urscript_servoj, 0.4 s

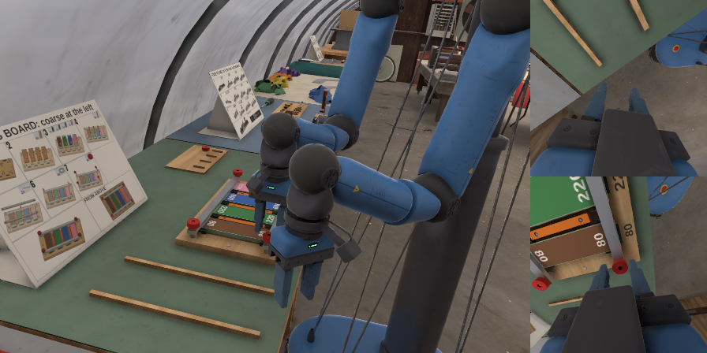R joints -39 18 91 0 -108 165, 436 77 80, 1 1 -100, -82 58 0, 38. L joints 14 9 106 0 -113 -92, 468 315 94, 2 0 -100, -98 -22 -2, 42. Torso joints 709. Base. Camera 713 822 530, -30 -87 -38, -95 29 9
servoj([-0.6868, 0.3068, 1.5861, 0.0009, -1.8828, 2.8745]) # right
rq_move(151) # right
servoj([0.2498, 0.1536, 1.8446, 0.0000, -1.9806, -1.6018]) # left
rq_move(140) # left
set_torso([0.709])
set_base([0.000, 0.000, 0.0000])

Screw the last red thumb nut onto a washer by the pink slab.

servoj([-0.5109, 0.1771, 1.8161, 0.0020, -1.9676, 2.4854]) # right
rq_move(129) # right
set_base([0.000, 0.000, -0.0002])
